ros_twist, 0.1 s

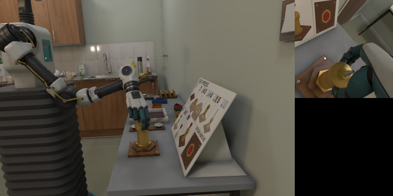R 546 -286 113, 0 2 -100, 31 -95 -1, 51, tips 16 13 124, 24 79 125, 7 79 125, -10 42 56, -22 42 51. Base. Camera 574 -1049 383, 0 98 -21, 100 -1 -5

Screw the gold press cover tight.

twist: {linear: {x: 0.002, y: 0.005, z: 0.001}, angular: {x: -0.01, y: 0.01, z: -1.44}}
gripper: {position: 0.036}
thumb: {thumb_x: 0.000, thumb_y: 0.000, thumb_z: 0.000}
index: {index_x: 0.000, index_y: 0.000, index_z: 0.000}
middle: {middle_x: 0.000, middle_y: 0.000, middle_z: 0.000}
ring: {ring_x: 0.000, ring_y: 0.000, ring_z: 0.000}
little: {little_x: 0.000, little_y: 0.000, little_z: 0.000}
cmd_vel: {linear: {x: 0.000, y: 0.000}, angular: {z: 0.00}}
